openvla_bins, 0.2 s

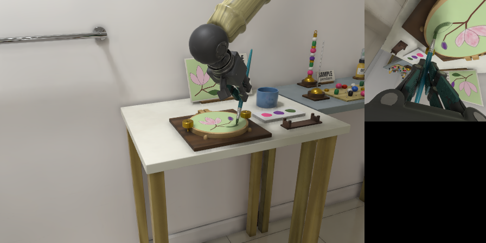R 169 -87 815, 48 36 80, -79 -20 57, 11. Base. Camera 351, -3 -93 -37

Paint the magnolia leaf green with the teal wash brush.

125 129 129 128 128 128 0 128 128 128
